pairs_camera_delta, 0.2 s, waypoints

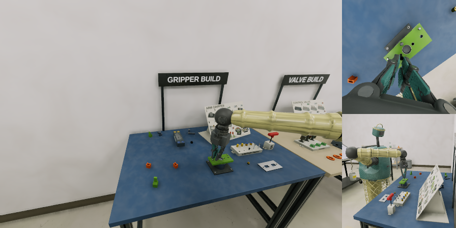R 253 227 632, 0 92 38, 67 29 -69, 9. Base. Camera 559, 0 -92 -39

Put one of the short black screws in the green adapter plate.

position x=+0 y=+2 z=+1 grip=-9 | base forward=+0 left=+0 turn_left=+0.0
